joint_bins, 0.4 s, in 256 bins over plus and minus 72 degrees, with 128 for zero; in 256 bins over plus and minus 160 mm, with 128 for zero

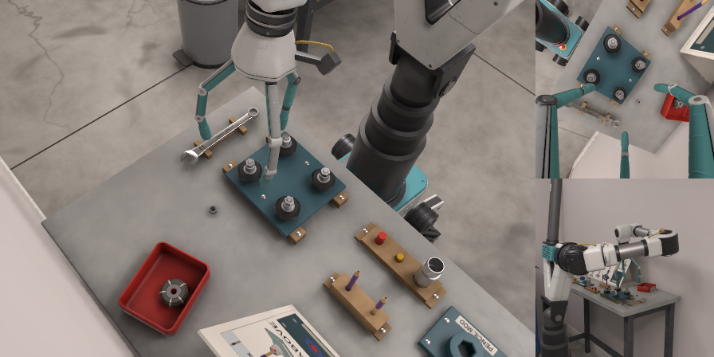R joints 109 33 -87 115 -86 89 -105, 450 -5 112, 17 9 -98, 98 13 18, 125, tips 0 -70 200, 60 35 200, -58 34 199. Torso joints 263. Camera 720 312 705, -36 -37 -86, -77 63 6

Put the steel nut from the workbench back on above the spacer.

126 124 126 111 128 129 142 128 128 141 128 117 122 128 140 121 128 128
